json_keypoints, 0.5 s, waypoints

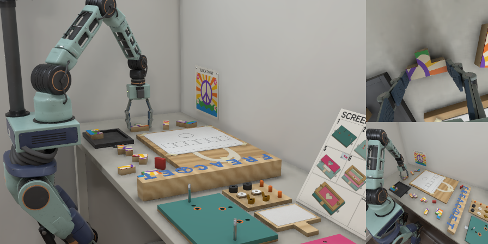R 454 276 32, 0 0 -100, 99 -12 0, 82. Base. Camera -283 -1800 586, 40 88 -24, 91 -42 -1
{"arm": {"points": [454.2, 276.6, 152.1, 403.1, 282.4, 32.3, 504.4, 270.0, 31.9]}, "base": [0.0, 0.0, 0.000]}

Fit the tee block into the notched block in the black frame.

{"arm": {"points": [432.8, 272.8, 194.1, 386.5, 268.8, 74.3, 478.5, 276.4, 74.0]}, "base": [0.0, -0.3, 0.000]}
